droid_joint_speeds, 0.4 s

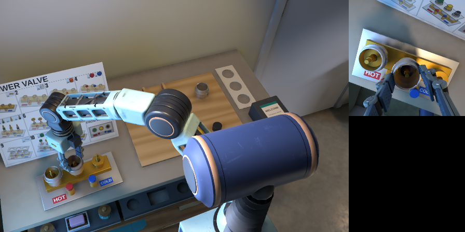R joints -43 38 5 79 -3 63 12, 433 414 115, 0 0 -100, 59 -80 0, 51. Torso joints 348. Base. Camera -262 390 1193, 55 -27 -79, -39 -92 5

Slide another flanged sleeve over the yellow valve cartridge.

[0.00, 0.03, 0.00, 0.02, 0.00, -0.05, 0.00, 0.67, 0.000, 0.000, 0.000, 0.000]
